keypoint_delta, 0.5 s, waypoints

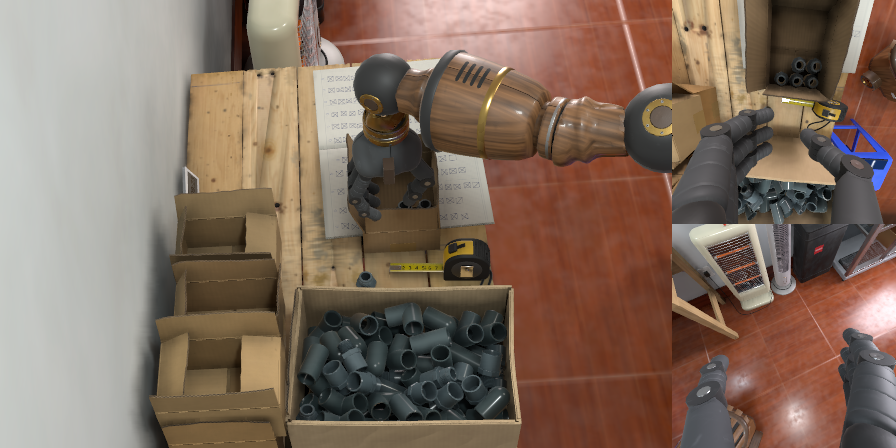R 513 1222 1696, -57 80 20, 34 1 94, 126, tips 0 -75 145, 23 74 147, 0 74 147, -23 74 147. L -5 1255 944, 0 100 0, 100 0 3, 31, tips 0 28 145, 23 -20 146, 0 -20 146, -23 -20 146. Camera 1434, -5 81 58, 100 6 0

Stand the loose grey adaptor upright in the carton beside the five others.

R500500500 L475530481492500488508500508t500495500i500498501m500498501r500498501
